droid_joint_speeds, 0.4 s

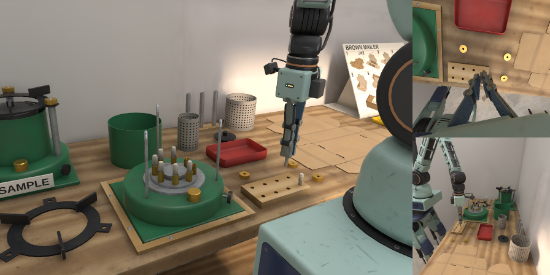R joints 1 24 -26 125 18 34 -63, 380 -158 97, 0 -1 -100, 39 -92 1, 9. Torso joints 407. Base. Camera -112 361 398, 79 -48 -39, -50 -87 5

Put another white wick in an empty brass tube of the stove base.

[-0.55, -0.14, 0.01, 0.00, -0.15, 0.11, 0.68, 1.00, 0.000, 0.000, 0.000, 0.000]
